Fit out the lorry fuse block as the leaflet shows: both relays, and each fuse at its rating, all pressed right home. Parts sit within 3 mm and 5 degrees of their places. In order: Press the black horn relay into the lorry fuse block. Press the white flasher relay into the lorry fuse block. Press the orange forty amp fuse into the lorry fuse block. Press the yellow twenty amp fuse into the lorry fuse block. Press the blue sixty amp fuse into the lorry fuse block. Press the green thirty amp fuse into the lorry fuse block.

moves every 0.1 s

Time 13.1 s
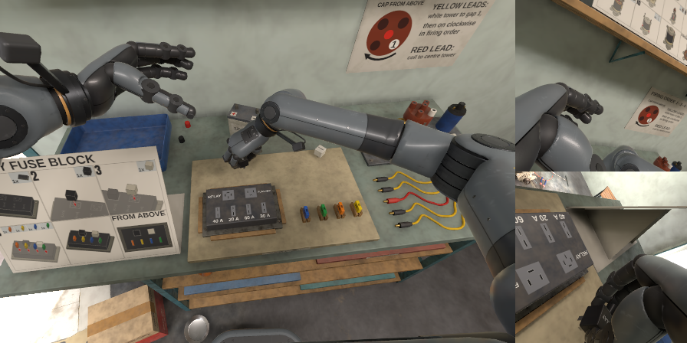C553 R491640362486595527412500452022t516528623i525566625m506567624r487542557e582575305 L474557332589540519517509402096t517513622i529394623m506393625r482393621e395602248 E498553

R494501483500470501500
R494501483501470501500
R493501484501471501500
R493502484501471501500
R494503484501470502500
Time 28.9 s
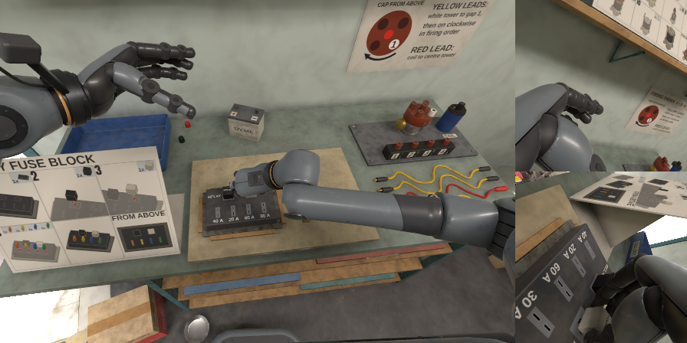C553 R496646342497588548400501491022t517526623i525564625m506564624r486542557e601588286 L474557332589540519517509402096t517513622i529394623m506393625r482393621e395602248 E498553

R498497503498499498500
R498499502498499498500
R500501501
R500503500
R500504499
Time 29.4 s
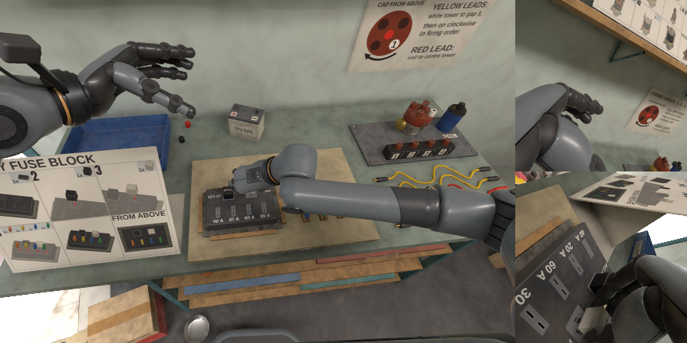C553 R496646343498589546401503490022t517526623i525564625m506564624r486542557e600586288 L474557332589540519517509402096t517513622i529394623m506393625r482393621e395602248 E498553

R500505499
R500507499
hold
hold
R500502500
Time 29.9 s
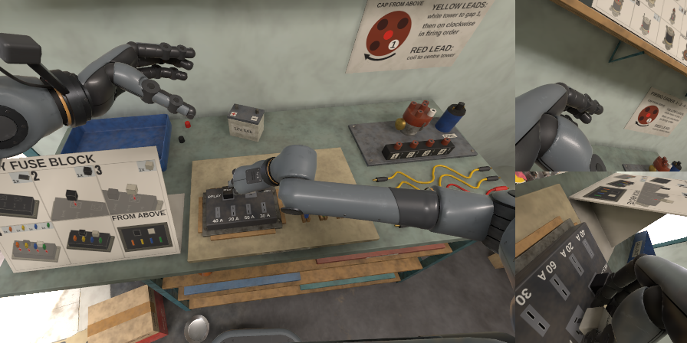C553 R496646344498589546401503490022t516526623i525564625m506564624r486542557e599587289 L474557332589540520517509402096t517513622i529394623m506393625r482393621e395602249 E498553

R500498500500500501500
R501497498500501502500
R503498497500502503500
hold
R501500499
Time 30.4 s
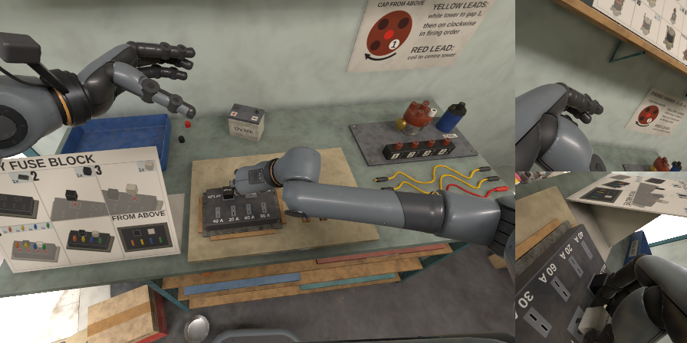C553 R497646342496589546400500492022t517526623i525564625m506564624r486542557e601587286 L474557332589540519517509402096t517513622i529394623m506393625r482393621e395602248 E498553

R500501500
R500504500
R500505500
R500505500
hold
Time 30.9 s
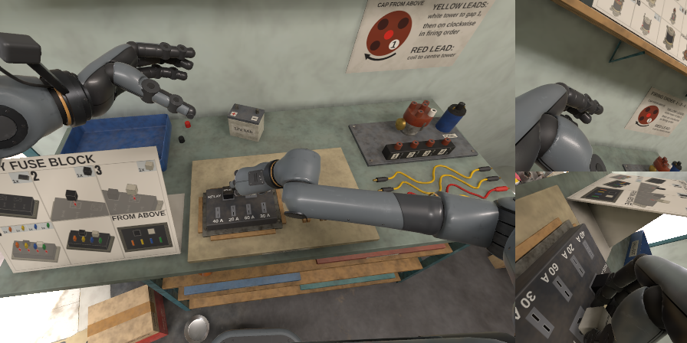C553 R496647343496588546400500492022t517526623i525564625m506564624r486542557e601588286 L474557332589541519517509402096t517513622i529394623m506393625r482393621e395602248 E498553

hold
hold
R500509500500501500500
R500515500
R501518499
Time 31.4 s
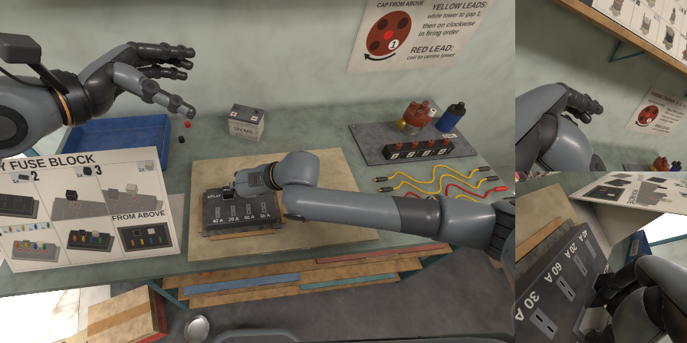C553 R496648343496588547400500492022t515526623i525563625m506564624r486542557e600589286 L474557332589541520517509402096t517513622i529394623m506393625r482393621e394602249 E498553

R500519500
R500517501t506536486
R501515500498500499500 L498501503
R501509500
R501503500
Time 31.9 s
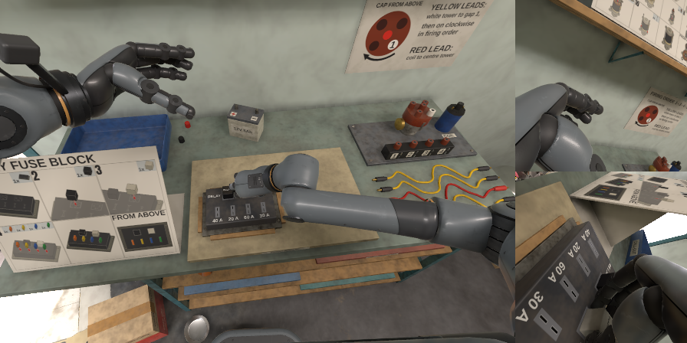C553 R496649343496588548400499492022t515525623i525562624m506564624r486542557e600590286 L474557332589541520517509402096t517513622i529394623m506393625r482393621e394602249 E498553

R501500500
R500498500
R501498500
L501500499
R500498500 L501500500
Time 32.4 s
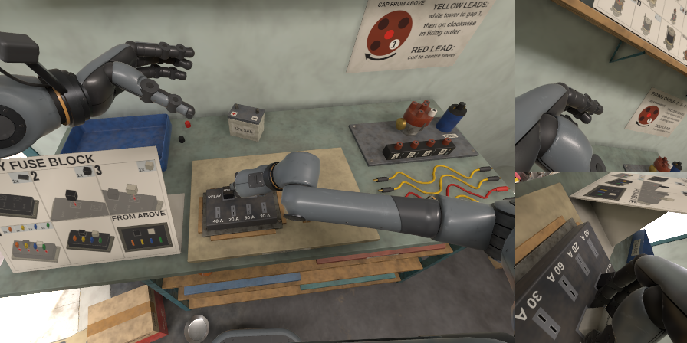C553 R497649342496589546400500492022t515525623i525563624m506564624r486542557e600589285 L474557332589540519517509402096t517513622i529394623m506393625r482393621e395602248 E498553

hold
Rt503528491i499486495m500487494
R500499500t501510498i500495499m500496499
R500500500t500499500i500501500m500501500
Rt500499500i500501500m500501500
Rt500499500i500502500m500502500
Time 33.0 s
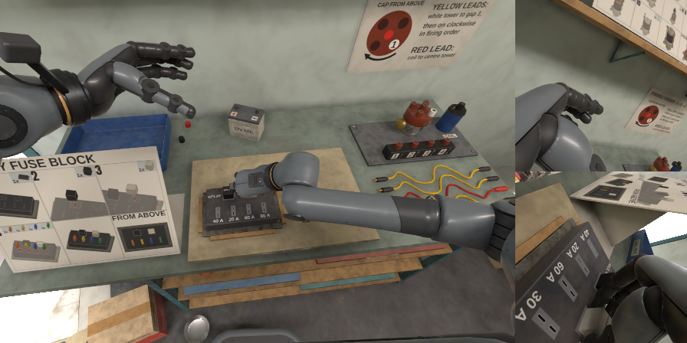C553 R496649342496588547400500492026t515523623i525565625m506566625r486542557e600589286 L474557332589540519517509402096t517513622i529394623m506393625r482393621e395602248 E498553

Rt500499500i500502500m500502500
Rt500496500i501506500m500505500r500499502
Rt501494500i501508500m500507500r500499505
R500498499t501497500r500498506
R500488499r500499506
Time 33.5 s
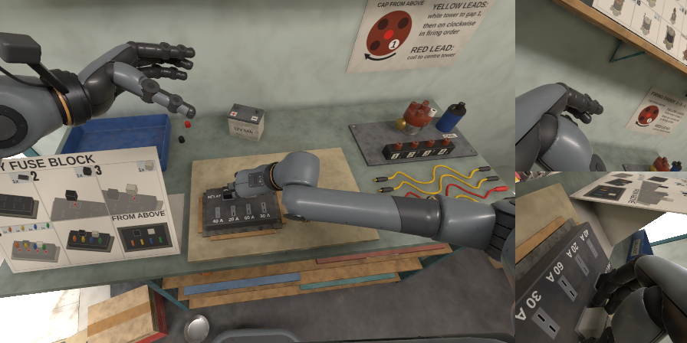C553 R497649342496588546400500492038t516518623i526573625m506573625r487541561e600589285 L474557332589540519517509402096t517513622i529394623m506393625r482393621e395602248 E498553

R504478499499500500500t501507500i499494500m500495500r500499506
R516473498i499494500r500500504
R529475496498499500500i499494500m500494500
R541487495497499499500t500504500i500496500m500495500
R549497494497499499500t500504500m500497500
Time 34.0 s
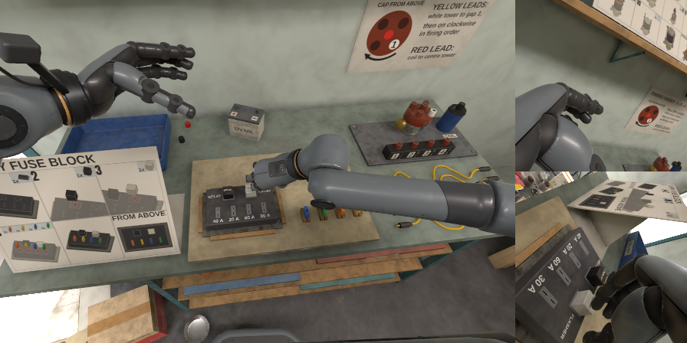C553 R511637340497590544400500491024t517526624i525566625m506566625r487540567e611577283 L474557332589540519517509402096t517513622i529394623m506393625r482393621e395602248 E498553

R551501494497499500500t500501500
R550502494497499500500t500506499i500496499m500496499r500500498
R551503493497498499500t500501500i500500499m500499500r500500499
R551504494497498499500i500501500m500501500r500500501
R550506494497499500500m500502500r500500501
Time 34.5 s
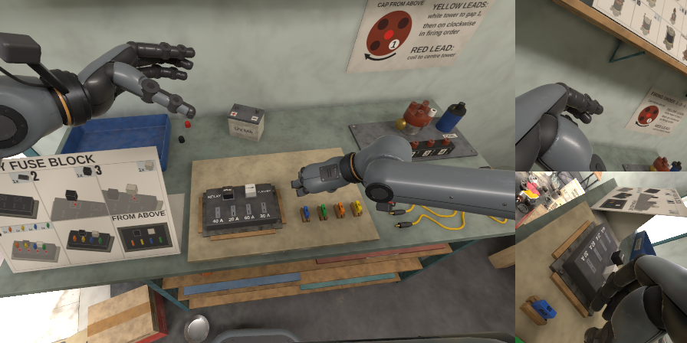C553 R536638337496592540401500489019t517529623i525564624m506564625r487540566e623557270 L474557332589540519517509402096t517513622i529394623m506393625r482393621e395602248 E498553

R549509494497499500500
R548513494497499499500
R543516495497499499500
R532513496
R520509497
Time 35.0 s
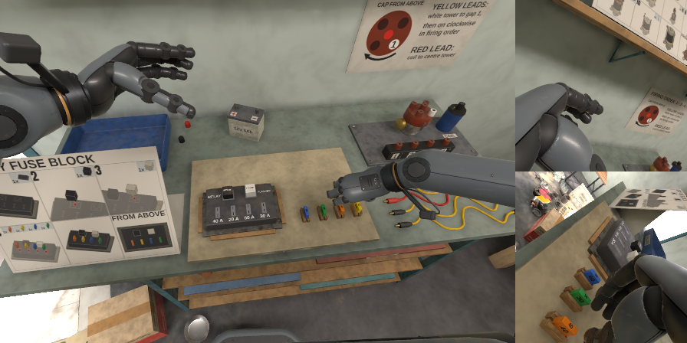C553 R560645334495593536401500487020t517528624i525565625m506565624r487540567e626550262 L474557332589540519517509402096t517513622i529394623m506393625r482393621e394602248 E498553

R510504499499500499500
hold
hold
hold
hold
R497510498
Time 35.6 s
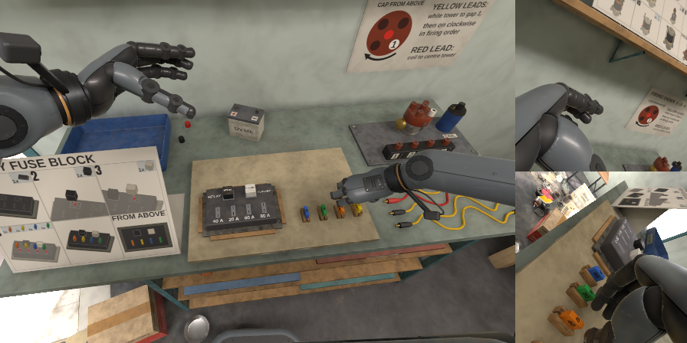C553 R562646334496594535401500487020t517528624i525565625m506565624r487540567e627550262 L474557332589540519517509402096t517513622i529394623m506393625r482393621e395602248 E498553

R495520497499501501500e498510508
R497523498
R499521500500500500500t500503500i500497500m500498500
R500514500t500505500i500495500m500495500
R500505500i500495500
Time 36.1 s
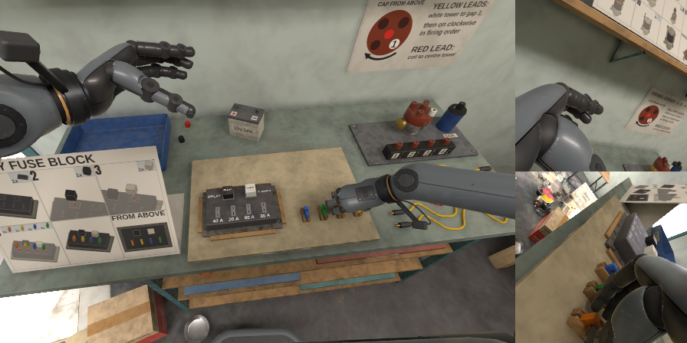C553 R560656333495594534401499488016t517531624i525563625m506563624r487540567e626555265 L474557332589541519517509402096t517513622i529394623m506393625r482393621e394601248 E498553

Rt500504500i499495500m500495500
Rt500504500i499495500m500495500
R500500500t500504500i499494500m500495500
Rt499500500i499494500m500495500
Rt500507497i500496498m500497498
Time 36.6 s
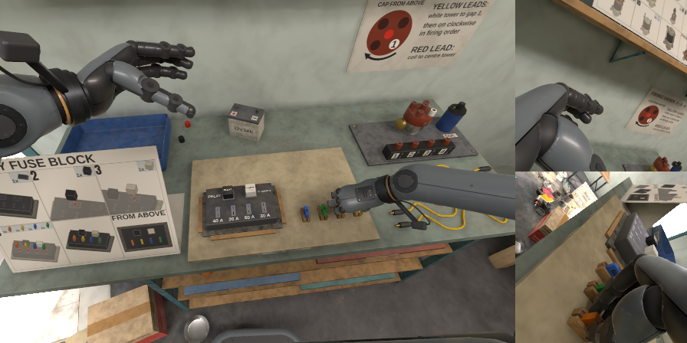C553 R560656333495594535401500488006t517534624i524557626m506556625r487540567e626555265 L474557332589540519517509402096t517513622i529394623m506393625r482393621e395601249 E498553

Rt502521492i499490495m500492495r500500497
R501499500t505534484i499485492m500487492
R500490500t505534483i499483492m500486492r500500497
R499478500t505533484i499482492m500485492r500500497
R496467499r500500497
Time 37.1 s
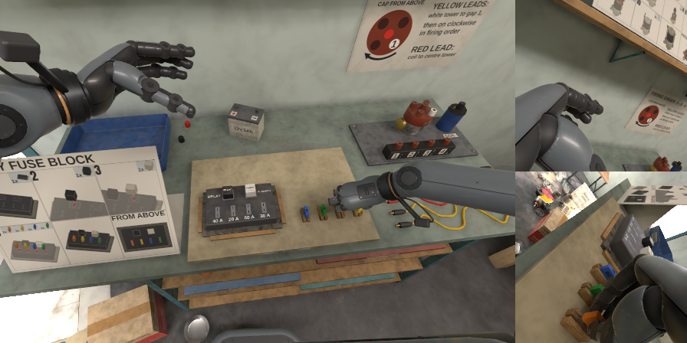C553 R560651333495594535401500488003t517537623i524556625m506556624r487540563e626552263 L474557332589541519517509402096t517513622i529394623m506393625r482393621e394601248 E498553

R490464499r500500497
R474472499r500500497
R459485498
R450494497r500501497
R448499497
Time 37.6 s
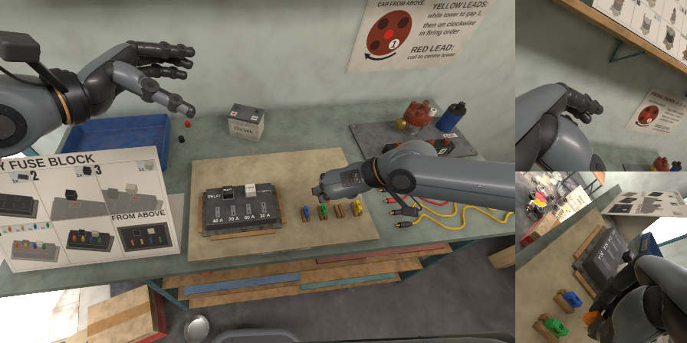C553 R547639332496594534401500488003t517537623i524556625m506556624r487540559e625551266 L474557332589540519517509402096t517513622i529394623m506393625r482393621e394601249 E498553

R448501496
R448500496r500501499e487528523
R448500496
R448500497
R448501496
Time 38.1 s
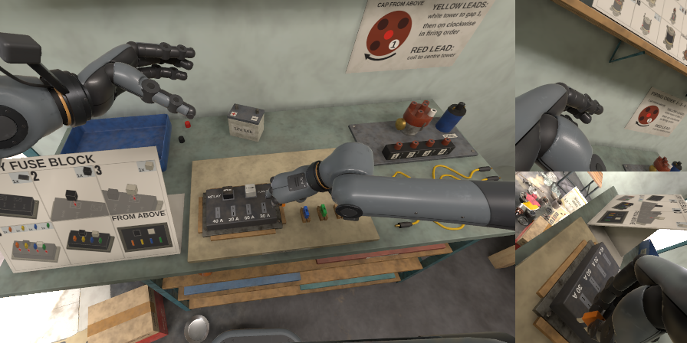C553 R515640330496594534401500488003t517537623i524556625m506556624r487542556e616568279 L474557332589541520517509402096t517513622i529394623m506393625r482393621e395602248 E498553

R448501497
R449501497
R449501496
R450504496
R453507496500500501500
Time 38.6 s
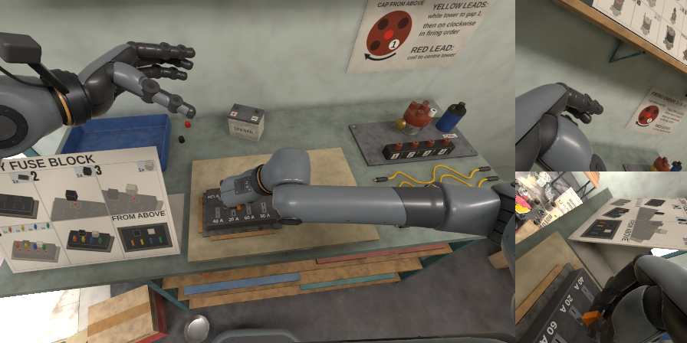C553 R487641328496594534401500488003t517537623i524556625m506556624r486542556e597585291 L474557332589541519517509402096t517513622i529394623m506393625r482393621e395602248 E498553

R463507497
R476505498
R489503499
R497501499
hold
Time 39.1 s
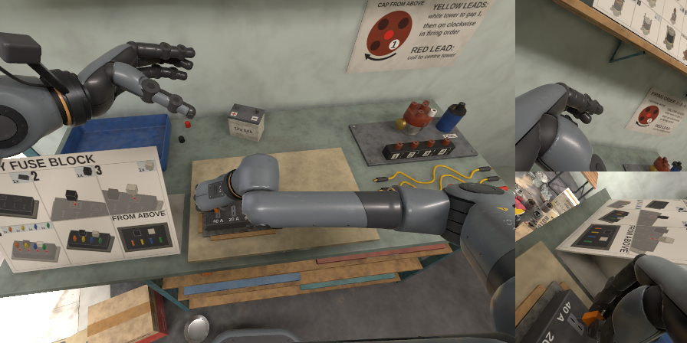C553 R475644327496594534401500488003t517537623i524556625m506556624r486542556e587591294 L474557332589541519517509402096t517513622i529394623m506393625r482393621e395602248 E498553

hold
R501502500500497502500
R501504500499494504500
R501504501
R501503501
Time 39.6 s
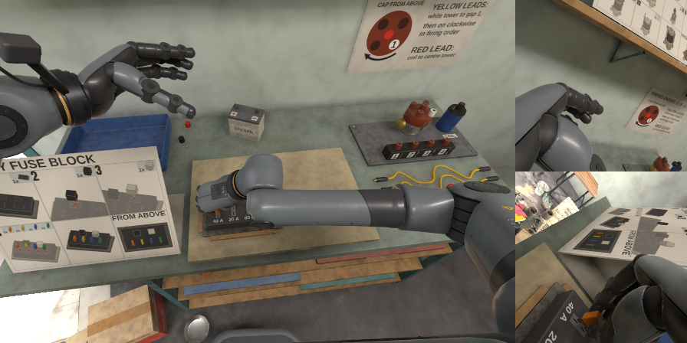C553 R475645327490594533402496483003t517537623i524556625m506556624r486542556e588590294 L474557332589540519517509402096t517513622i529394623m506393625r482393621e395602248 E498553

R500503499
R499504499
R500504500
R500504500
R501504500
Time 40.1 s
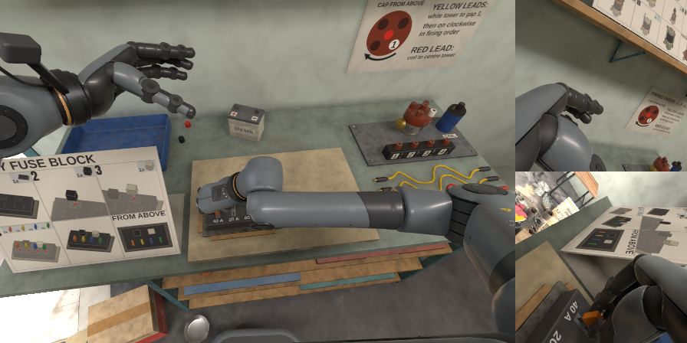C553 R475647327490594533402496483003t517537623i524556625m506556624r486542556e588591294 L474557332589540519517509402096t517513622i529394623m506393625r482393621e395602248 E498553

R501503500500500500500
hold
Rt506532484i498481491r500501500
R501503500
R501508500 L500500500
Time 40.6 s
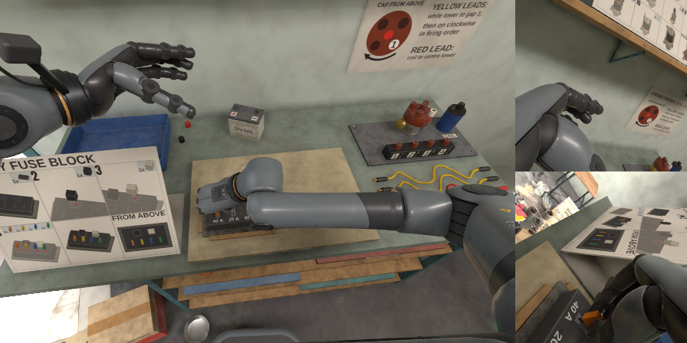C553 R475647327490594534402495482003t517537623i524556625m506556624r486543556e588591294 L474557332589540519517509402096t517513622i529394623m506393625r482393621e395602248 E498553

R501515500
R501517500
R501518500
R501515500t505532484i499482492
R501514500
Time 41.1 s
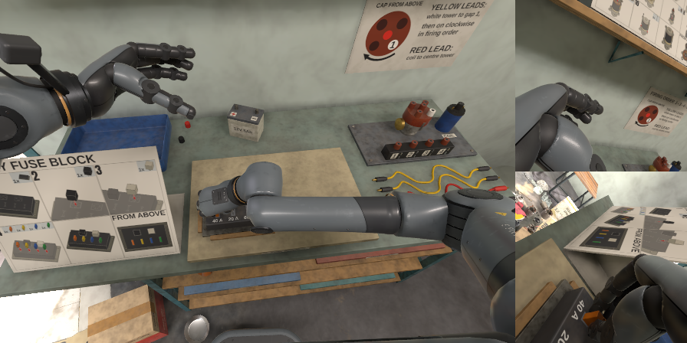C553 R474650328489593535402495482002t516537623i524556624m506556624r486543556e587593293 L474557332589541520517509402096t517513622i529394623m506393625r482393621e394602249 E498553

R501508500 L498501503
R501502500
R500499501
R500498500
R501498500
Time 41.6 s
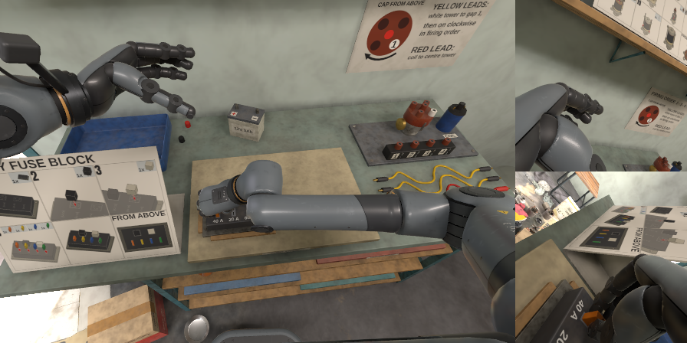C553 R475649327490594533402496483003t516537623i524556625m506556624r486543556e588592293 L474557332589540519517509402096t517513622i529394623m506393625r482393621e395602248 E498553

hold
hold
Rt502517493i499491496m500492496
R500500500t499500500i500499500m500499500
Rt500499500i500501500m500501500
Rt500499500i500502500m500502500
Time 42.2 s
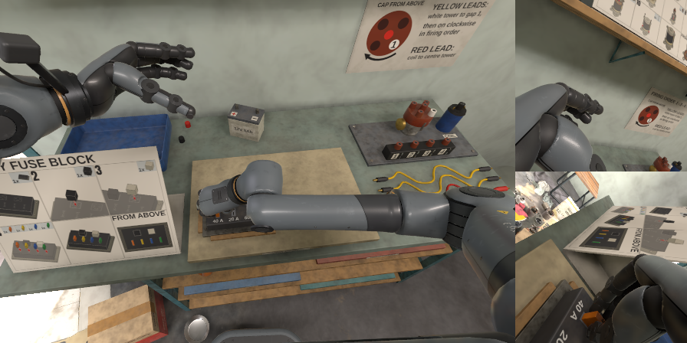C553 R475649327490594533402496483006t516535623i524558625m506557625r486543556e588592293 L474557332589541519517509402096t517513622i529394623m506393625r482393621e395602248 E498553

Rt500499500i500502500m500502500
Rt500498500i500502500m500502500
Rt500493500i501506500m500506500r500498504
R500497499t500494500r500497506
R500488499t500496500r500498507
R505480500t500499500r500499506
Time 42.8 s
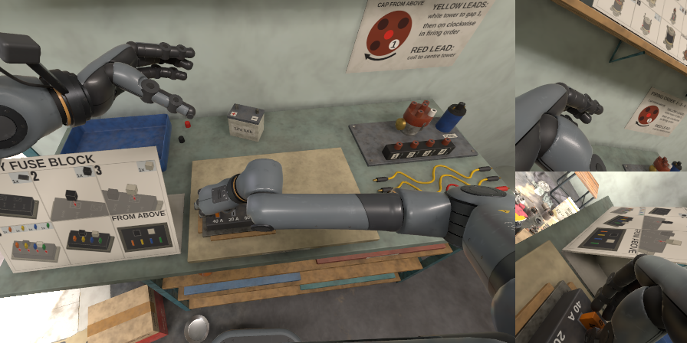C553 R475647327490594533402496482020t516528623i525565625m506564625r487540562e588591293 L474557332589540519517509402096t517513622i529394623m506393625r482393621e395602248 E498553

R518476502m500501500
R531478503r500500502
R542488503500501499500
R548497504r500500501
R550501504
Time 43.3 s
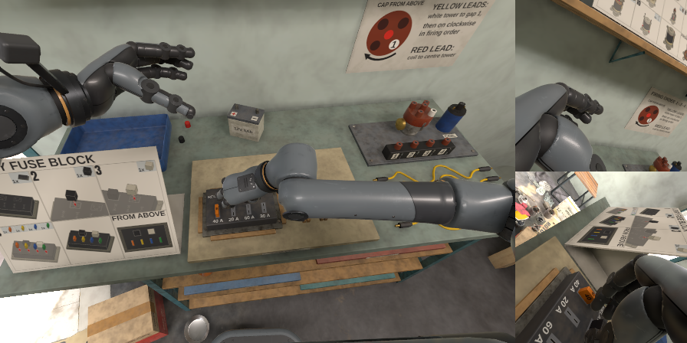C553 R493638328491594534401496483021t516528623i525565625m506565625r487540566e604580289 L474557332589540519517509402096t517513622i529394623m506393625r482393621e395602248 E498553

R549501504
R549502504499501499500 L500500500
R550502504
R550501504500501498500
R550501504
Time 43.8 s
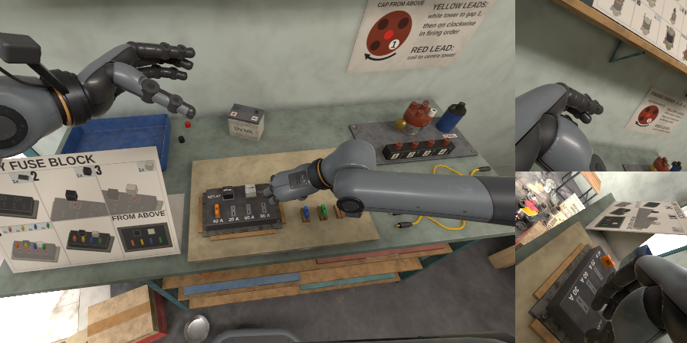C553 R518639330492594533401497484021t516528623i525565625m506565625r487540567e619564277 L474557332589540519517509402096t517513622i529394623m506393625r482393621e395602248 E498553

R550501504
R550501504
R550501505500501499500
R550503504
R549505504499500499500
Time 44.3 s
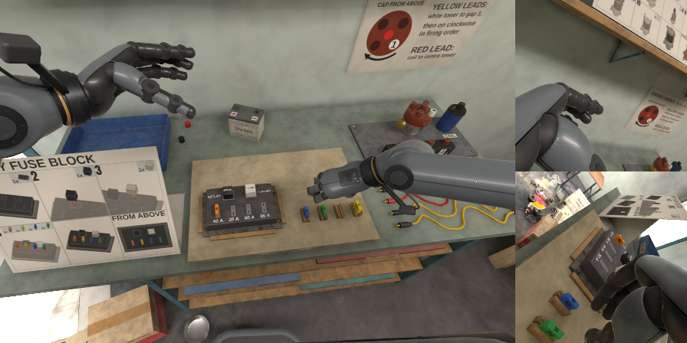C553 R548640333494594534401498486021t516528623i525565625m506565625r487540567e626550265 L474557332589540519517509402096t517513622i529394623m506393625r482393621e395602248 E498553

R549508504499500499500
R547512504499501499500
R542513503
R532511502500500499500e500498499
R520507501e500499500
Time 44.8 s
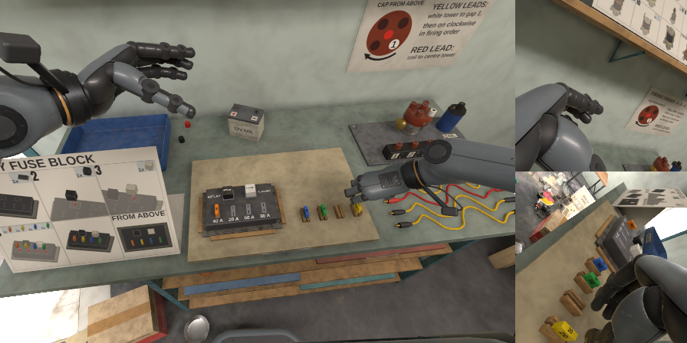C553 R571645335495594534401499487021t516528623i525565625m506565625r487540567e627547260 L474557332589541519517509402096t517513622i529394623m506393625r482393621e394601248 E498553

R509503501500500499500e500500500
hold
hold
hold
R497509499500501500500
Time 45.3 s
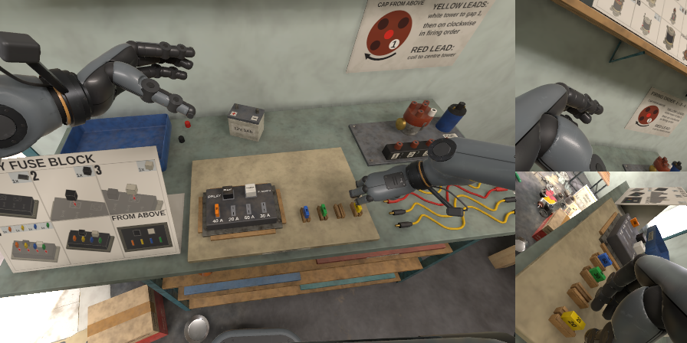C553 R574646335495594534401500487021t516528623i525565625m506565625r487540567e627547260 L474557332589540519517509402096t517513622i529394623m506393625r482393621e395601248 E498553

R494518498500502500500
R495522498
R499521500t500502500i500496500m500497500
R500514500t500504500i499494500m500495500
R500506500i499494500m500495500
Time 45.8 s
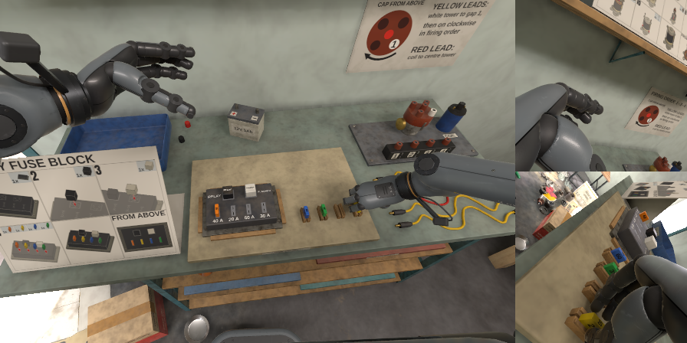C553 R572655335496594534401500488018t517529623i525563625m506564625r487540567e626553263 L474557332589541519517509402096t517513622i529394623m506393625r482393621e395601248 E498553

Rt500503501i499494500m500495500
Rt500503501i499494500m500495500
Rt500504500i499493499m500495500
Rt500506500m500495500
Rt501504499i500497499m500499499
